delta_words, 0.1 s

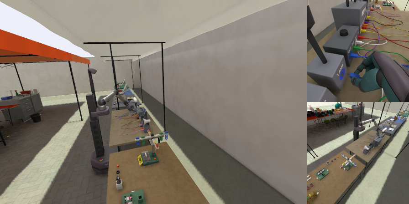R -458 826 2420, 58 80 12, 21 0 -98, 1, tips 17 36 124, 16 58 125, 7 45 62, -10 43 56, -22 42 51. Base. Camera 882, -1 27 96, 100 5 0

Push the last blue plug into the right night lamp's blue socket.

R right 4 down 2 away 1 tipaway 0 close 1t501512496i502488496m500500500r500500500l501499501
